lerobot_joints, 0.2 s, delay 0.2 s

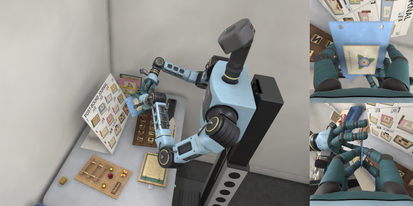R joints 2 38 6 103 98 -85 70, 442 -219 252, 16 86 -48, 57 -48 -67, 0, tips 19 -5 130, 19 8 130, -19 7 130, -19 -6 130. L joints 31 2 -60 101 10 -71 -153, 462 -154 223, 53 -49 -69, 53 -45 72, 112, tips 19 64 131, 19 -64 131, -19 -64 131, -19 64 131. Torso joints 762. Base. Camera 254 830 1083, 9 -76 -64, -98 -19 9
{"right_j1.pos": 1.6, "right_j2.pos": 38.2, "right_j3.pos": 6.2, "right_j4.pos": 103.1, "right_j5.pos": 98.0, "right_j6.pos": -85.5, "right_j7.pos": 70.0, "right_grip.pos": 0, "right_thumb_x.pos": 18.6, "right_thumb_y.pos": -4.5, "right_thumb_z.pos": 129.9, "right_index_x.pos": 18.6, "right_index_y.pos": 8.1, "right_index_z.pos": 130.2, "right_middle_x.pos": -18.6, "right_middle_y.pos": 6.5, "right_middle_z.pos": 130.2, "right_ring_x.pos": -18.6, "right_ring_y.pos": -6.2, "right_ring_z.pos": 130.0, "left_j1.pos": 31.1, "left_j2.pos": 1.8, "left_j3.pos": -60.4, "left_j4.pos": 100.5, "left_j5.pos": 10.2, "left_j6.pos": -70.6, "left_j7.pos": -152.7, "left_grip.pos": 100, "left_thumb_x.pos": 18.6, "left_thumb_y.pos": 63.6, "left_thumb_z.pos": 131.2, "left_index_x.pos": 18.6, "left_index_y.pos": -64.2, "left_index_z.pos": 131.2, "left_middle_x.pos": -18.6, "left_middle_y.pos": -63.8, "left_middle_z.pos": 131.1, "left_ring_x.pos": -18.6, "left_ring_y.pos": 64.3, "left_ring_z.pos": 131.1, "t1.pos": 761.7, "forward.pos": 0.0, "left.pos": 0.0, "turn_left.pos": 0.0}

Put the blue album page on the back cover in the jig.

{"right_j1.pos": 1.6, "right_j2.pos": 38.2, "right_j3.pos": 6.2, "right_j4.pos": 103.1, "right_j5.pos": 98.1, "right_j6.pos": -85.5, "right_j7.pos": 69.9, "right_grip.pos": 10, "right_thumb_x.pos": 18.6, "right_thumb_y.pos": -14.6, "right_thumb_z.pos": 130.3, "right_index_x.pos": 18.6, "right_index_y.pos": 17.5, "right_index_z.pos": 131.0, "right_middle_x.pos": -18.6, "right_middle_y.pos": 15.6, "right_middle_z.pos": 130.6, "right_ring_x.pos": -18.6, "right_ring_y.pos": -15.5, "right_ring_z.pos": 130.6, "left_j1.pos": 31.1, "left_j2.pos": 1.8, "left_j3.pos": -60.4, "left_j4.pos": 100.5, "left_j5.pos": 10.3, "left_j6.pos": -70.6, "left_j7.pos": -152.7, "left_grip.pos": 87, "left_thumb_x.pos": 18.6, "left_thumb_y.pos": 58.8, "left_thumb_z.pos": 132.6, "left_index_x.pos": 18.6, "left_index_y.pos": -56.4, "left_index_z.pos": 134.0, "left_middle_x.pos": -18.6, "left_middle_y.pos": -56.2, "left_middle_z.pos": 133.7, "left_ring_x.pos": -18.6, "left_ring_y.pos": 56.5, "left_ring_z.pos": 134.0, "t1.pos": 761.7, "forward.pos": -0.1, "left.pos": 0.1, "turn_left.pos": 0.0}
